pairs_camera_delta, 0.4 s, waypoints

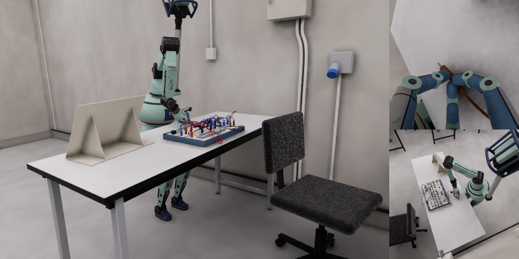R -50 -50 1976, 49 50 71, -41 85 -32, 5, tips 0 -17 147, 7 1 142, -7 1 142. Base. Camera 1174, -3 -97 -23

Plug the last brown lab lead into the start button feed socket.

position x=-1 y=-26 z=-11 rotation rx=-1.6 ry=-0.5 rz=-1.5 grip=-5 thumb thumb_x=+0 thumb_y=+0 thumb_z=+0 index index_x=-9 index_y=-1 index_z=-5 middle middle_x=+9 middle_y=-1 middle_z=-5
